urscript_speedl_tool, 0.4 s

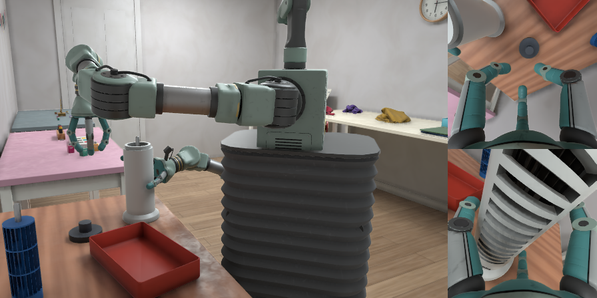R -287 362 1152, -69 14 -71, -72 0 70, 142, tips 0 -82 146, 71 42 146, -71 42 147. L -378 225 1027, -1 100 0, 35 0 -94, 47, tips 0 32 147, 27 -15 147, -28 -15 147. Base. Camera 1224, 0 22 98, 100 0 0

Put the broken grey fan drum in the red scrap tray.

speedl(in_tool([0.000, 0.000, 0.000, 0.00, 0.00, 0.00]), a=5) # right
rq_move(0) # right
set_thumb([0.000, 0.000, 0.000]) # right
set_index([0.000, 0.000, 0.000]) # right
set_middle([0.000, 0.000, 0.000]) # right
speedl(in_tool([0.148, -0.076, -0.169, 0.00, -0.01, 0.10]), a=5) # left
rq_move(176) # left
set_thumb([0.000, -0.005, 0.000]) # left
set_index([-0.001, -0.001, 0.000]) # left
set_middle([0.001, -0.001, 0.000]) # left
set_base([0.000, 0.000, 0.000])
